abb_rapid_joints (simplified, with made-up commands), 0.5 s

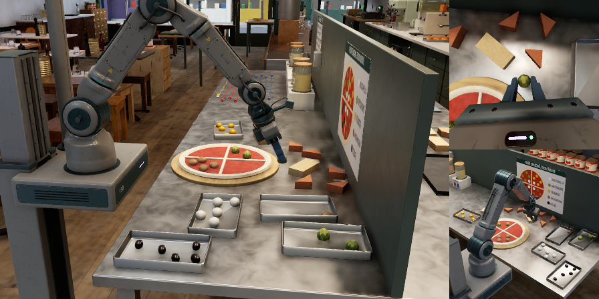R joints -2 31 8 110 -9 15 5, 627 89 89, 42 9 -90, 20 -98 0, 27. Torso joints 557. Base. Camera 607 -1195 564, -11 94 -34, 99 12 0
MoveAbsJ [-1.6,30.8,8.4,109.5,-9.4,14.9,4.8], v10, fine, tool0;
g_MoveTo 27.0;
Set_torso [556.5];
Set_base [0.0,0.0,0.0];

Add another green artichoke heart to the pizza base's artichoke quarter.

MoveAbsJ [-23.0,28.2,-0.3,114.4,-11.2,12.4,16.6], v300, fine, tool0;
g_MoveTo 24.1;
Set_base [-0.1,0.0,0.0];
